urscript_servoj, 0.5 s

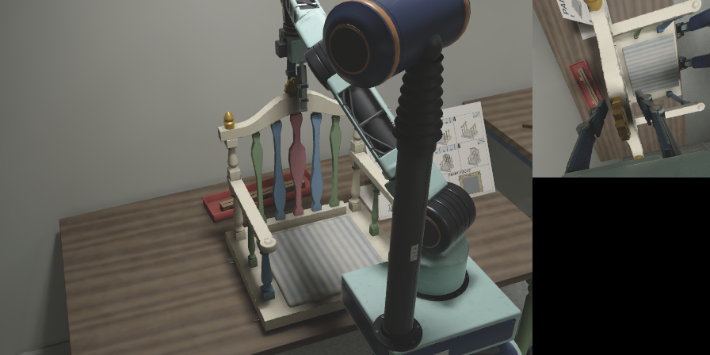R joints -28 45 -49 57 33 90 79, 630 52 417, 0 0 -100, -100 1 0, 60. Torso joints 395. Base. Camera -757 575 1169, 79 -24 -56, -32 -95 -5
servoj([-0.4860, 0.7929, -0.8617, 0.9946, 0.5726, 1.5626, 1.3740])
rq_move(144)
set_torso([0.395])
set_base([0.000, 0.000, 0.0000])

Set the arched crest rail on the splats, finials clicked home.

servoj([-0.4434, 0.6768, -0.8885, 1.0634, 0.5094, 1.6014, 1.2758])
rq_move(80)
